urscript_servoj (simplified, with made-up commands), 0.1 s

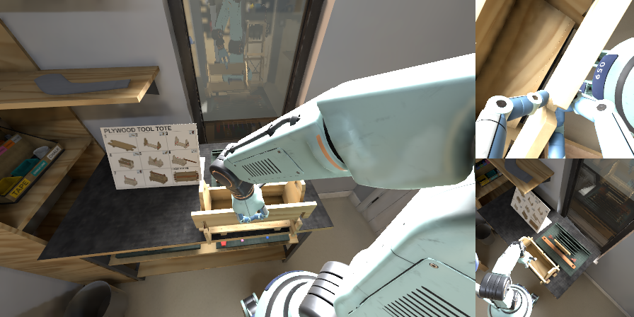R joints -22 -5 137 -18 52 -131, 251 43 190, -7 -25 -97, -96 27 0, 5, tips 0 -15 145, 5 7 142, -5 7 142. Torso joints 302. Base. Camera 46 181 696, 65 -25 -72, -37 -93 0
servoj([-0.3767, -0.0829, 2.3955, -0.3133, 0.9137, -2.2787])
rq_move(245)
set_thumb([0.000, -0.015, 0.145])
set_index([0.005, 0.007, 0.142])
set_middle([-0.005, 0.007, 0.142])
set_torso([0.302])
set_base([0.000, 0.000, 0.0000])

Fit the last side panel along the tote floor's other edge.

servoj([-0.3749, -0.0560, 2.4110, -0.3244, 0.8718, -2.2625])
rq_move(219)
set_thumb([0.000, 0.011, 0.128])
set_index([-0.018, -0.010, 0.121])
set_middle([0.019, -0.011, 0.120])
set_base([0.000, 0.000, -0.0002])
